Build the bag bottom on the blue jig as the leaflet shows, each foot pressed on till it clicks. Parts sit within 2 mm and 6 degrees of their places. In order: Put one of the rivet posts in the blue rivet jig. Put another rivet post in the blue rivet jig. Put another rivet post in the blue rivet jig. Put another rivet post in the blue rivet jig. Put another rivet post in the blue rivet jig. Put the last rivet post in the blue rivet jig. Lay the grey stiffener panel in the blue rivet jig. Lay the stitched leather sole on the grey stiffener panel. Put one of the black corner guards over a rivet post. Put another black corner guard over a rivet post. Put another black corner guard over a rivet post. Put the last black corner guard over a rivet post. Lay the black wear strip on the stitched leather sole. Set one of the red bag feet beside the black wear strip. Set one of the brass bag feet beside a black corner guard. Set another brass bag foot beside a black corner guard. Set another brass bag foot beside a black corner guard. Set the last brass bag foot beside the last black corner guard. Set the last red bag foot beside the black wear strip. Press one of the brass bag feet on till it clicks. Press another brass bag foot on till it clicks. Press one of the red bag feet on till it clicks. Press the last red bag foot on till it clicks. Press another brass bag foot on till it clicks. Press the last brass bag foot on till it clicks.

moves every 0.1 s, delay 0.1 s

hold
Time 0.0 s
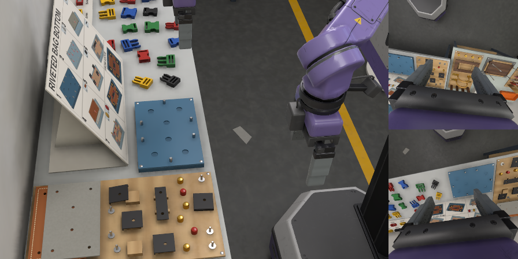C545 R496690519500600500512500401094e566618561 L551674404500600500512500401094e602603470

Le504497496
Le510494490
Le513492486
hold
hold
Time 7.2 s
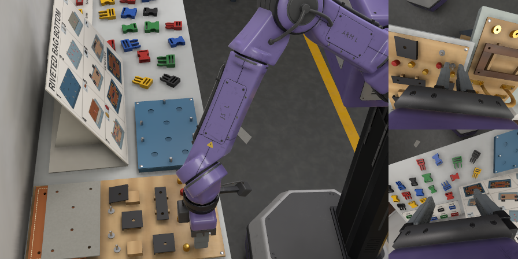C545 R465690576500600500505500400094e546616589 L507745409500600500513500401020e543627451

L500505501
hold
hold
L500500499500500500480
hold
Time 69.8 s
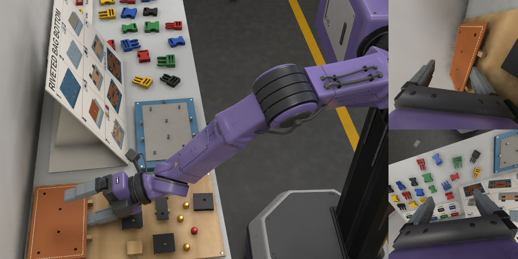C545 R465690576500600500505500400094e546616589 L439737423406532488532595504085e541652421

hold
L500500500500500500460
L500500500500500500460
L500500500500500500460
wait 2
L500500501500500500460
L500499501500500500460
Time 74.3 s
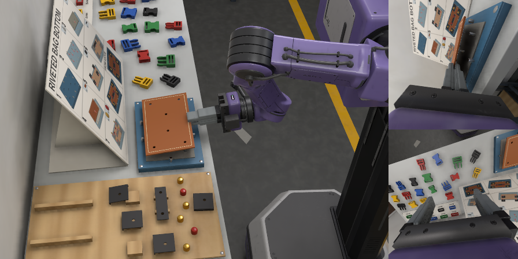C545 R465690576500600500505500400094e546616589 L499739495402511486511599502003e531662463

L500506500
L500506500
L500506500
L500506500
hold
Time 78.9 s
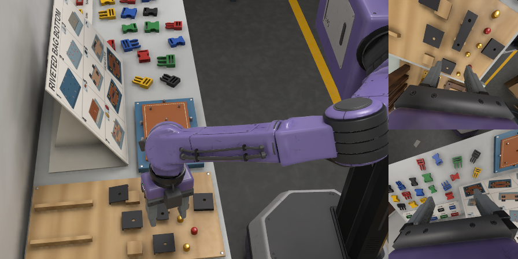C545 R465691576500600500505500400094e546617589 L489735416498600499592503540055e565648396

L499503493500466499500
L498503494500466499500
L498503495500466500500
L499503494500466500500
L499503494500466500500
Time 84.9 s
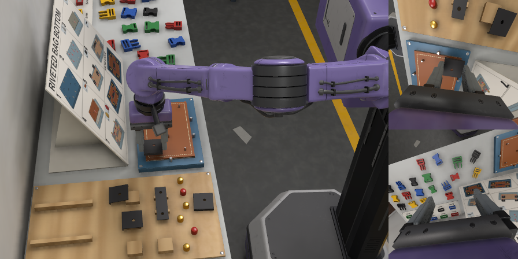C545 R465690576500600500505500400094e546617589 L478739472500600500401500488044e539650426

L500509500
L500512500
L500511500
L500508500
L500505500
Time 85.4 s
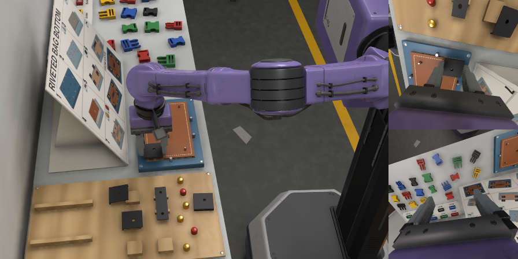C545 R465690576500600500505500400094e546617589 L478743472500600500401500487044e538652426

L500504500
L501504500
hold
hold
L500500500
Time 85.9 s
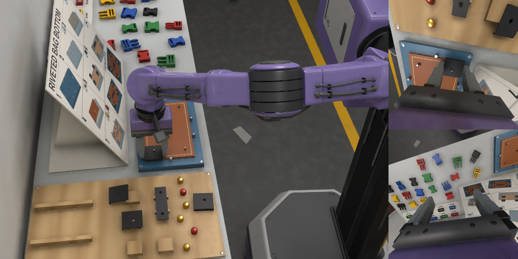C545 R465690576500600500505500400094e546617589 L478745472500600500401500487044e538653426

hold
hold
L500500500500500500510
L500500500500500500509
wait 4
L500492500
L500484497
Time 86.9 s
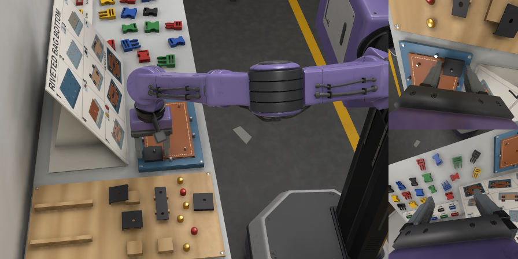C545 R465690576500600500505500400094e546617589 L478745472500600500401500487053e538653426

L497480483
L494482466
L490488450
L488494442
L488499438
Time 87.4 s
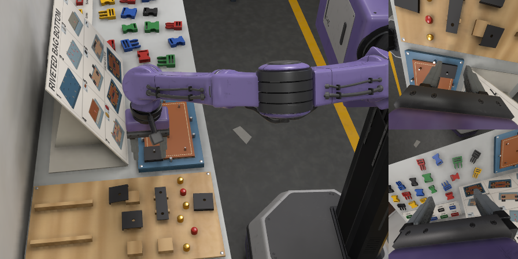C545 R465690576500600500505500400094e546617589 L476738459500600500401500487053e543650419

L488500438500500500500
L489501440
L489501445
L491504453
L493506463
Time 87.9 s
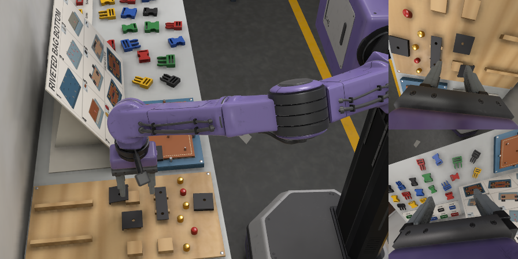C545 R465690576500600500505500400094e546617589 L471738435500600500401500487053e546652412

L496508476
L497507487
L499505495
hold
hold
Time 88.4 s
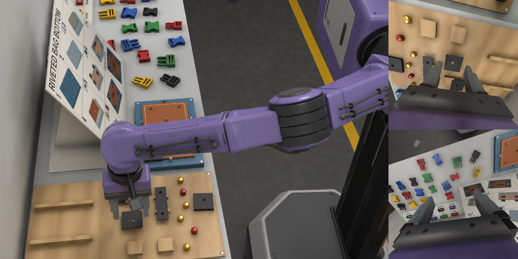C545 R465690576500600500505500400094e546617589 L469741424500600500401500487053e546656411

hold
L500509500
L500517499
L500518499
L500512500
L500505501
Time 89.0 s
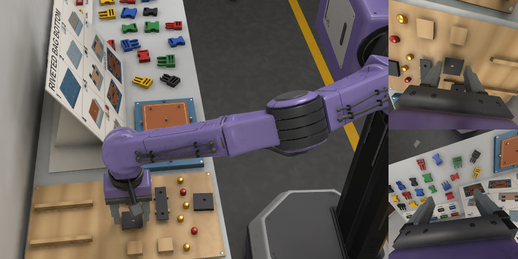C545 R465690576500600500505500400094e546617589 L469746423500600500401500487053e546658412

L500502501
hold
L500500500500500500460
L500500500500500500460
L500500500500500500460
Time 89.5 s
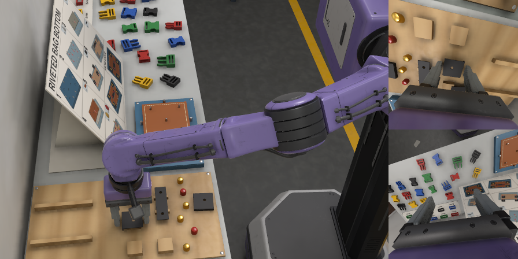C545 R465690576500600500505500400094e546617589 L469747424500600500401500487048e545659412

L500500500500500500490
L500500500500500500490
L500500500500500500490
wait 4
L501491501
L501481504
L501473520
L502473538
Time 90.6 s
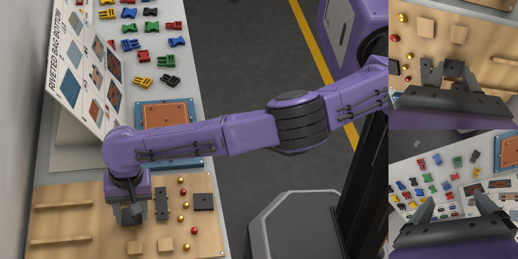C545 R465691576500600500505500400094e546617589 L469743424500600500401500487045e546657411

L503481555e493483516
L504490562e489487521
L504497566
L503499566
L503500566
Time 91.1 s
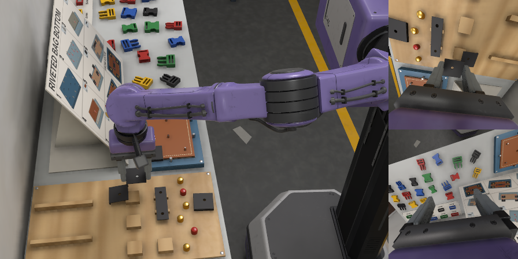C545 R465690576500600500505500400094e546616589 L470737450500600500401500487045e543651418

L504500566
L505500566
L504500566
L504499566
L503500566
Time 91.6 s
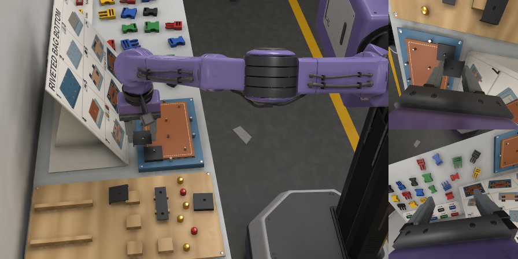C545 R465690576500600500505500400094e546616589 L471737480500600500401500487045e536651433

L504500564
L503501560
L503502551
L502504540
L502506526
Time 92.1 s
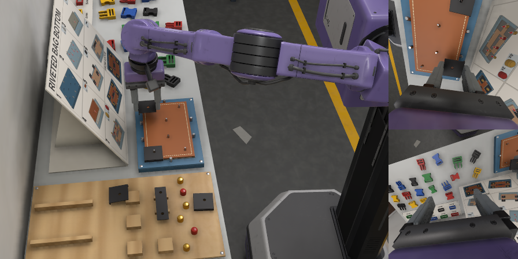C545 R465690576500600500505500400094e546616589 L472737507500600500401500487045e532654452

L501506515
L500504506
L500502502
hold
hold
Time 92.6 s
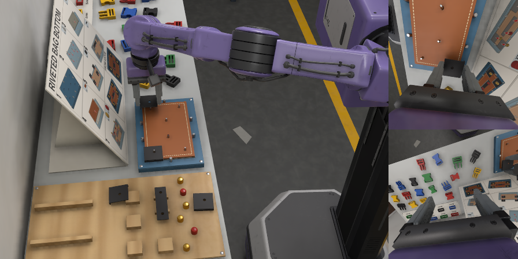C545 R465690576500600500505500400094e546616589 L473739512500600500401500487045e531657458

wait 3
L501504500
L501509500
L501512499
L500511499
L500508500
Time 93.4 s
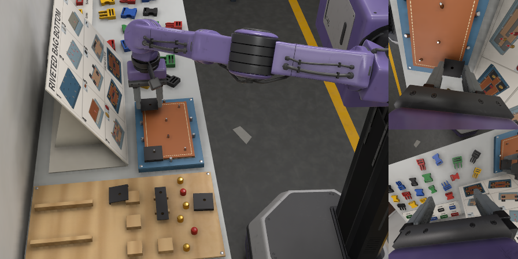C545 R465690576500600500505500400094e546616589 L473742512500600500401500487045e531659458

L500505500
L500504500
L500504500
hold
hold
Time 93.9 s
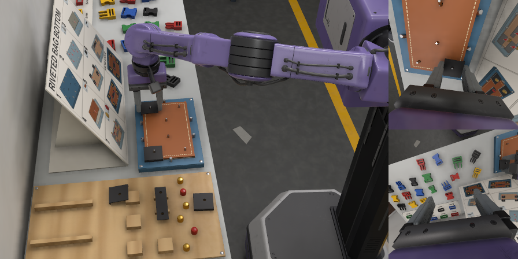C545 R465690576500600500505500400094e546616589 L473745512500600500401500487045e531660459

hold
L501500499500500500510
L501500499500500500508
hold
hold
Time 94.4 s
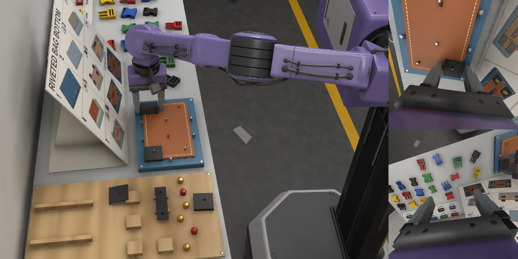C545 R465690576500600500505500400094e546616589 L473745512500600500401500487053e531661459

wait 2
L500491500
L501483496
L506479481
L512483463
L517489446e508474448
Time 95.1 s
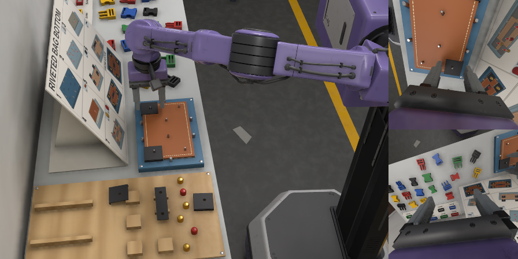C545 R465691577500600500505500400094e546616589 L475739506500600500401500487053e532655451

L518495438500500500503
L516498434500500499500
L510500433500500498500
L500500433499500497500
L489501434499500496500
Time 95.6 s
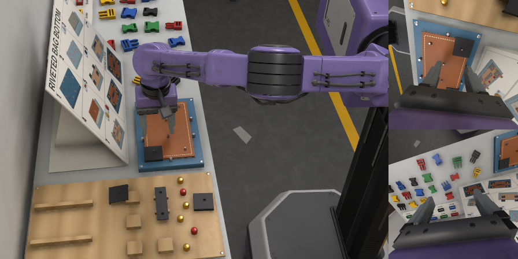C545 R465690576500600500505500400094e546616589 L481738480500600500401500487056e537648432

L476500438498499495500
L468501443498499494500
L462501448498499494500
L461502453498500494500
L465504460498500495500
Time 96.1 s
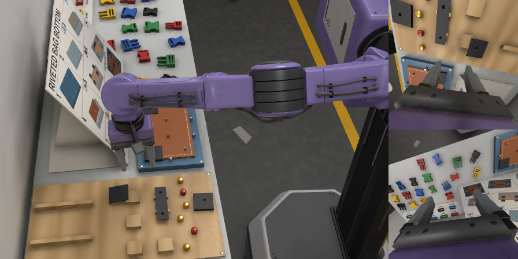C545 R465690576500600500505500400094e546616589 L469738454509600499401508486056e538652426

L472507469499500496500
L482509480499500498500
L490509490
L496506497
hold
